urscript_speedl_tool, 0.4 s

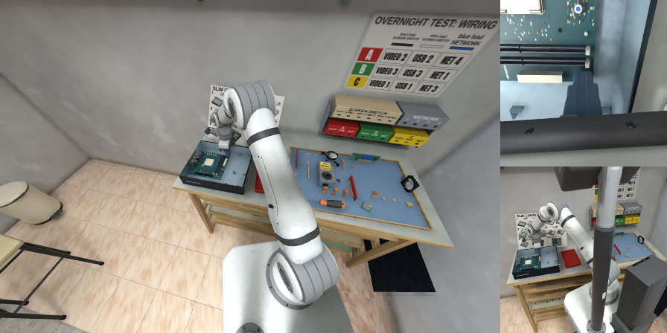R -120 652 636, 0 100 -1, 11 1 99, 0. Base. Camera 1536, 0 76 64, 100 0 0

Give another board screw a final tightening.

speedl(in_tool([0.000, 0.002, 0.019, 0.00, 0.01, 1.05]), a=5)
rq_move(255)
set_base([0.000, 0.000, 0.000])
